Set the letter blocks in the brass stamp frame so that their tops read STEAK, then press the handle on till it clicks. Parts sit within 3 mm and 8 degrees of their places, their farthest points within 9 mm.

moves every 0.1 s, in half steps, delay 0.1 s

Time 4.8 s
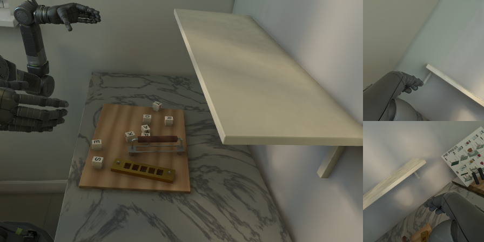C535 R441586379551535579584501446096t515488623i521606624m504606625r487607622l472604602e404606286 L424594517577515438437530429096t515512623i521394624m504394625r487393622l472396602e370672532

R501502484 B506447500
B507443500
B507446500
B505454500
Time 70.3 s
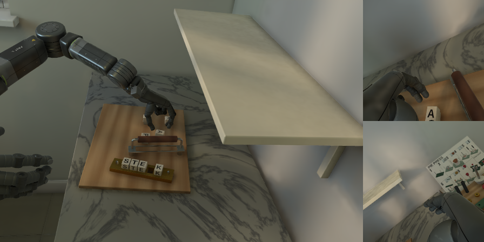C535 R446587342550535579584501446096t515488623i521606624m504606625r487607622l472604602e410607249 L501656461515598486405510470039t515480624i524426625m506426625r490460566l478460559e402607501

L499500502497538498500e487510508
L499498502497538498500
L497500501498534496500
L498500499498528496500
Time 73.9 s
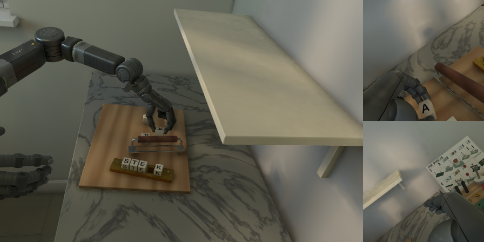C535 R446587342550535579584502446096t515488623i521606624m504606625r487607622l472604602e410607249 L501658461510597477402513511024t515473624i524434625m507434625r490460561l479460555e399613503

L497424483500486500500r500499497l500500498
L495430475499476502500
L494454467499468502500
L493474464499462502500r499499499l500499499
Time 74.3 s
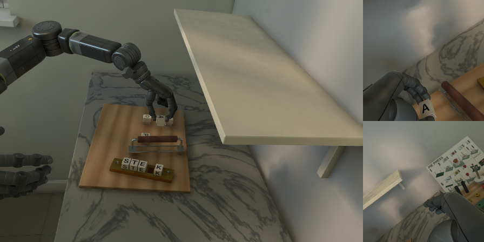C535 R446587342550535579584501446096t515488623i521606624m504606625r487607622l472604602e410607249 L500644457513597478401513498024t515473624i524434625m507433625r490459558l479459552e399607502

L493490461499460502500
L493496461497460501500e523468477
L493498461497460501500r500499499l500500499
L493498461496460502500
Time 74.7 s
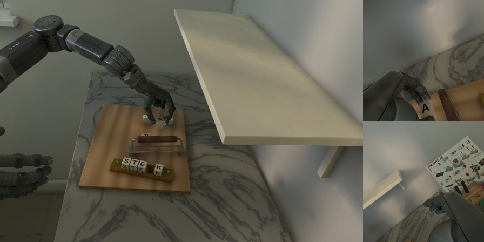C535 R446587342550535579584502446096t515488623i521606624m504606625r487607622l472604602e410607249 L500642449518597482405511470024t515473624i524434625m507433625r490459557l478458552e403601498

L493496461496460502500
L493498461497460501500
L493498461497460501500
L493498461497460501500e540470452
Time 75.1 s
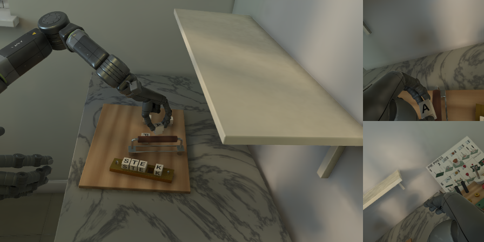C535 R446587342550535579584502446096t515488623i521606624m504606625r487607622l472604602e410607249 L499642441522596485418510443024t515473624i524434625m507433625r490458556l478459551e410595492

L493498461497460501500e542466444
L493496461497460501500
L493498461497460501500
L495498462497460501500
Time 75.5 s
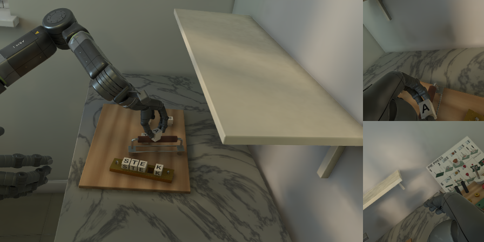C535 R446587341550535579584502446096t515488623i521606624m504606625r487607622l472604602e410606249 L498642433525596490438508422024t515473624i524434625m507433625r490458556l478459551e419589480

L495498462498462499500
L493500461497460498500
L493514464496460499500t503481494m499509497r500499499
L493530464497462501500e535504439
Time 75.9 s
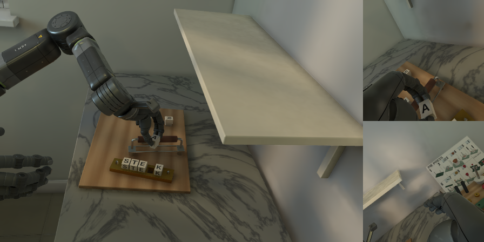C535 R446587341550535579584502446096t515488623i521606624m504606625r487607622l472604602e410607249 L497643425528596496464507407024t515473624i524434625m507433625r490458556l478459551e427587468

L494548467498466499500
L495556472498472499500
L497552483498480499500
L496536495498490499500
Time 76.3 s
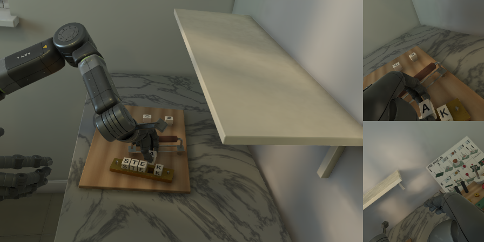C535 R446587341550534579584502446096t515488623i521606624m504606625r487607622l472604602e410607249 L496653418529596501487505401024t516473624i524434625m506434625r490457556l478459551e435590456

L496518499
L497506501
L499498502500500500500
hold
hold
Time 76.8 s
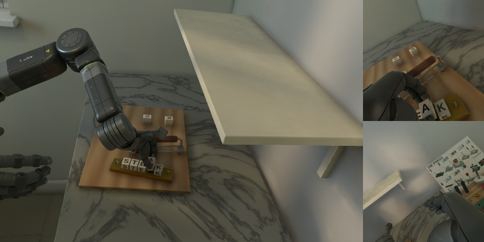C535 R446587341550534579584502446096t515488623i521606624m504606625r487607622l472604602e410606249 L496657417529596502490505401024t516473624i524434625m506434625r490457556l478459551e437593454

L498502503498504499500
L498506503497506498500
L498508503
L499508502
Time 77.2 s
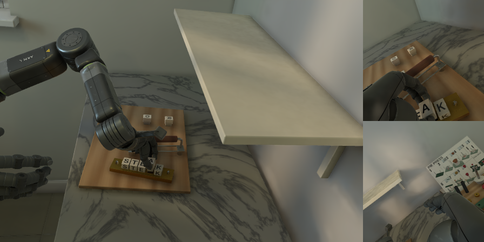C535 R446587341550534579584502446096t515488623i521606624m504606625r487607622l472604602e410607249 L496658418530595500487504401024t516473624i524434625m506434625r490457556l478459551e437593455

L498506503
hold
L495500504
L495500504
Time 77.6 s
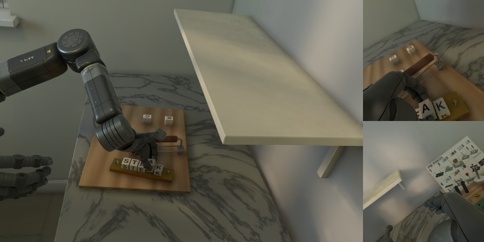C535 R446587341550534579584502446096t515488623i521606624m504606625r487607622l472604602e410607249 L496660418530595500487504401024t516473624i524434625m506434625r490457556l478459551e437594456

L498502503502500501500
L499504502505500503500
L501506498508500506500
L502508497510500510500
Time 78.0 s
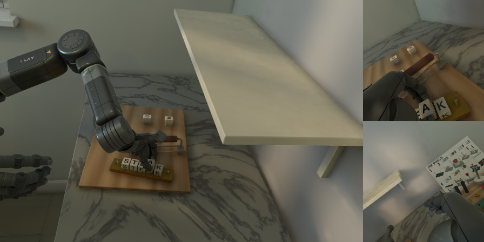C535 R446587341550534579584502446096t515488623i521606624m504606625r487607622l472604602e410607249 L496660418528596502487506401024t516473624i524434625m506434625r490457556l478459551e438594455

L502508497509500508500
L501506496507500505500
L500502500504500501500
L499500502
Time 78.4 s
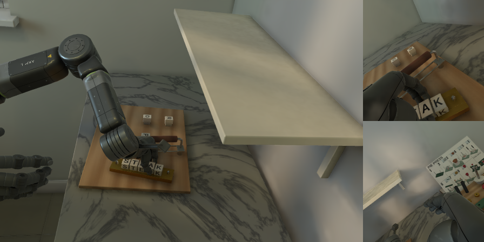C535 R446587341550534579584502446096t515488623i521606624m504606625r487607622l472604602e410607249 L496662417523597508487511402024t516473624i524434625m506434625r490457556l478459551e440596450

L499500502500500500500
hold
hold
Lt501480494m500508498
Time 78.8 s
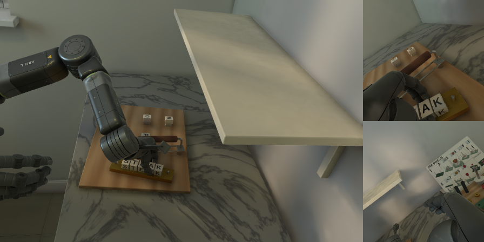C535 R446587341550534579584502446096t515488623i521606624m504606625r487607622l472604602e410607249 L496663417523597508486512402024t516473624i524434625m506434625r490457556l478459551e440596450

hold
hold
L498498503
hold
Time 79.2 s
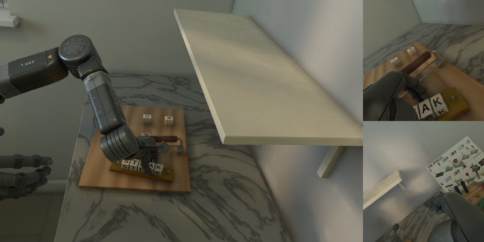C535 R446587341550534579584502446096t515488623i521606624m504606625r487607622l472604602e410607249 L496663417523597508486512402024t516473624i524434625m507434625r490457556l478459551e440596450

L498498503
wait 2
Lt500490498i499505499m500504499
Lt500501500i500501500m500501500
Li500499500m500499500
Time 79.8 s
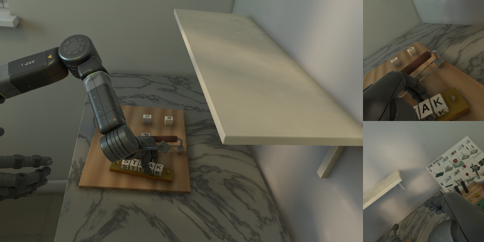C535 R446587341550534579584502446096t515488623i521606624m504606625r487607622l472604602e410607249 L496663417523597508486512402025t516473624i524434625m507434625r490457556l478459551e440596450

Lt500501500i500498500m500498500
Lt500501500i500497500m500497500
Lt500502500i500497500m500497500
Lt500505500i500496500m500495500r500501504l500501503
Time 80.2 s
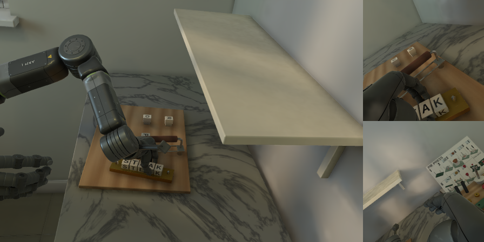C535 R446587341550534579584502446096t515488623i521606624m504606625r487607622l472604602e410607249 L496663418523597508486512402029t515476624i524431625m507431626r490457556l478459551e440596450

Lt500504500i500496500r500501503
Lr500502506l501502506
Lr500501504l500501504
Lr500500504l500500503
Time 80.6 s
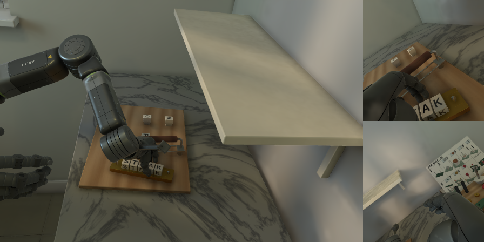C535 R446587341550534579584502446096t515488623i521606624m504606625r487607622l472604602e410607249 L496663418523597508486512402038t515480624i524427625m507426626r490459560l478460554e440596450

Lr500500503l500500502
Ll501501502
L498496503r500500502l501500501
L498490503r500500502l501500501e497490498
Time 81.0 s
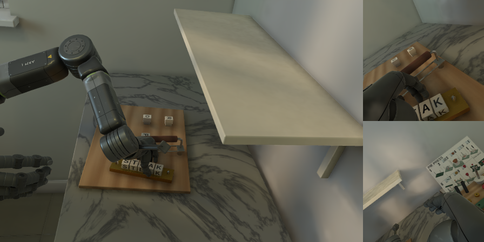C535 R446587341550534579584502446096t515488623i521606624m504606625r487607622l472604602e410607249 L496663418523597508486512402039t515480624i524426625m507426626r490459565l478461559e440596450

L499480502r500501501
L498462506499498502500
L500446517498494503500
L504436532495488504500
